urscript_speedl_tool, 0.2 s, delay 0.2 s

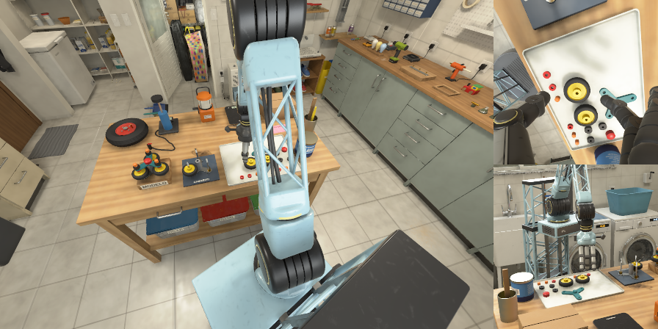R 0 706 695, 0 100 0, 11 0 99, 93, tips 0 -59 176, 30 125 156, 0 57 178, -30 125 157. Camera 1711, 0 76 65, 100 0 0

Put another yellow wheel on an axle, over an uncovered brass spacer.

speedl(in_tool([-0.170, 0.079, 0.054, 0.01, 0.01, 0.38]), a=5)
rq_move(99)
set_thumb([0.000, 0.000, 0.000])
set_index([0.000, 0.000, 0.000])
set_middle([0.000, 0.000, 0.000])
set_ring([0.000, 0.000, 0.000])
